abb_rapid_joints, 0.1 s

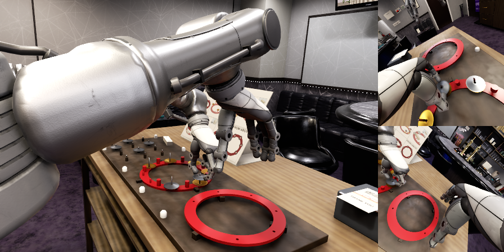R joints 59 89 -40 99 -91 69 -162, 602 -385 191, 0 0 -100, 98 17 0, 104, tips 9 -10 133, 25 112 135, 7 113 135, -11 113 131. L joints 97 25 -87 76 120 -45 -18, 655 -146 46, -14 -2 -99, -17 98 0, 19, tips 16 -26 122, 17 -75 123, 7 -48 71, -11 -46 63. Torso joints 585. Camera 283 -794 376, 44 87 -24, 89 -45 3
T_ROB_R: MoveAbsJ [59.4,88.9,-39.9,98.9,-91.1,68.8,-162.3], vmax, fine, tool0;
T_ROB_R: g_MoveTo 103.7;
T_ROB_R: Set_thumb [8.8,-10.0,133.1];
T_ROB_R: Set_index [24.9,112.2,134.9];
T_ROB_R: Set_middle [6.5,112.7,135.3];
T_ROB_R: Set_ring [-11.4,113.1,131.3];
T_ROB_L: MoveAbsJ [96.8,24.7,-87.4,76.4,120.1,-44.6,-17.6], vmax, fine, tool0;
T_ROB_L: g_MoveTo 19.3;
T_ROB_L: Set_thumb [15.6,-25.9,122.2];
T_ROB_L: Set_index [17.3,-74.9,123.4];
T_ROB_L: Set_middle [6.8,-47.9,71.1];
T_ROB_L: Set_ring [-10.9,-45.7,63.0];
Set_torso [585.4];

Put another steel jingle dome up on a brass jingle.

T_ROB_L: MoveAbsJ [96.4,24.7,-87.6,76.6,119.7,-44.1,-17.5], vmax, fine, tool0;
T_ROB_L: g_MoveTo 4.2;
T_ROB_L: Set_thumb [15.5,-30.4,121.2];
T_ROB_L: Set_index [17.7,-70.6,122.1];
T_ROB_L: Set_middle [6.9,-47.9,70.3];
T_ROB_L: Set_ring [-10.9,-45.6,62.7];
